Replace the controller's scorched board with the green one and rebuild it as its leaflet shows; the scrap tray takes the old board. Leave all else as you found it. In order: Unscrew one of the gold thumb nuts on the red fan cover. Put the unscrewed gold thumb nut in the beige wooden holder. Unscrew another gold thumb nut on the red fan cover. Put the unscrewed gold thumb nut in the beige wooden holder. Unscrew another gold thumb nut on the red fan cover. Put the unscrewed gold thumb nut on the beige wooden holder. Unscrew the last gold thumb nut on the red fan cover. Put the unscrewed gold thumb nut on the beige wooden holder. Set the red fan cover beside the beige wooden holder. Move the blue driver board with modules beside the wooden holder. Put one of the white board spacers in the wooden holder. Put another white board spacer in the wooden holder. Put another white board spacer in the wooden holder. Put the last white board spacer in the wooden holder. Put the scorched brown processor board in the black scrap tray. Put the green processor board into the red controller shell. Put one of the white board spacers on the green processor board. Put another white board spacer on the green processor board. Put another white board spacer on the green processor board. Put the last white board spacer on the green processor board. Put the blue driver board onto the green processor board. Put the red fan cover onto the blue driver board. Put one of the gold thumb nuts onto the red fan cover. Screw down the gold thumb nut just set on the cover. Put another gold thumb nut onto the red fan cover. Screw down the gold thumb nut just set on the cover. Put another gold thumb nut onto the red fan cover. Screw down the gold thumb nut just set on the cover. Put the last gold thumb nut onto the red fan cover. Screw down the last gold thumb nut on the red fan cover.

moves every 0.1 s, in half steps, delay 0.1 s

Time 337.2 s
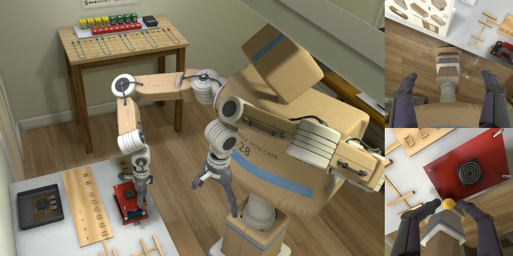C538 R467793506500600500488500599031t500476646i500523646e453694549 L527713441500600500426500567126t500575646i500426647e574634414

R503496500500398500500
R503498500500396500500
R503498500500396500500
R503496500499402498500e496488495
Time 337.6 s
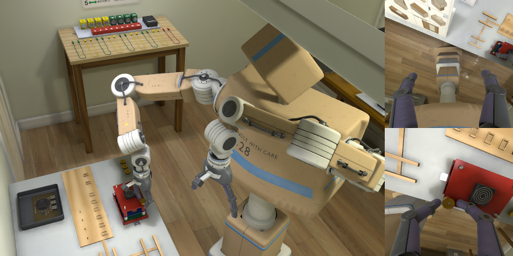C538 R467793506500600500421500562031t500476646i500523646e453694549 L527713441500600500426500567126t500575646i500426647e574634414

R503496500499442498500
R503496500500478500500
hold
hold
